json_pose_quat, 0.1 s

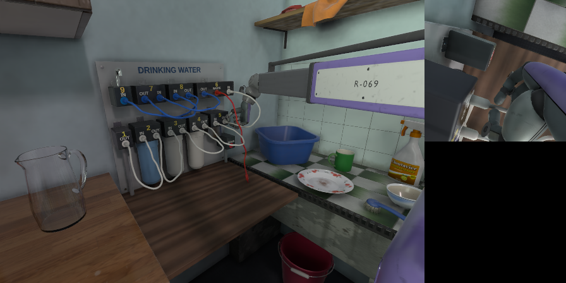R 831 -237 249, 37 82 -43, -10 -42 -90, 0, tips 18 35 103, 19 59 103, 7 33 75, -8 29 70, -17 31 62. Base. Camera 128 370 462, 77 -56 -31, -60 -80 -3
{"arm": {"position": [0.831, -0.237, 0.249], "rotation": [0.518, -0.832, 0.143, -0.135], "gripper": 0.000, "thumb": [0.018, 0.035, 0.103], "index": [0.019, 0.059, 0.103], "middle": [0.007, 0.033, 0.075], "ring": [-0.008, 0.029, 0.070], "little": [-0.017, 0.031, 0.062]}, "base": [0.000, 0.000, 0.000]}

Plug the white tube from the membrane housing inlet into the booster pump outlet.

{"arm": {"rotation": [0.519, -0.832, 0.143, -0.136], "gripper": 0.011, "thumb": [0.018, 0.027, 0.105], "index": [0.017, 0.068, 0.105], "middle": [0.006, 0.036, 0.087], "ring": [-0.009, 0.031, 0.077], "little": [-0.018, 0.031, 0.066]}}
